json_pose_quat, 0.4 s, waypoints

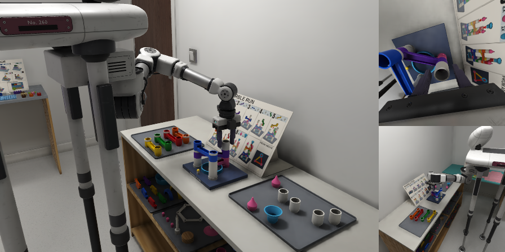R 670 -18 128, 0 1 -100, 99 -13 -1, 52. Base. Camera -147 -910 662, 54 76 -35, 81 -58 -2
{"arm": {"position": [0.670, -0.018, 0.128], "rotation": [0.004, -0.753, -0.658, -0.001], "gripper": 0.052}, "base": [0.000, 0.000, 0.000]}

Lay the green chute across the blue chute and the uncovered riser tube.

{"arm": {"position": [0.662, 0.019, 0.168], "gripper": 0.040}}
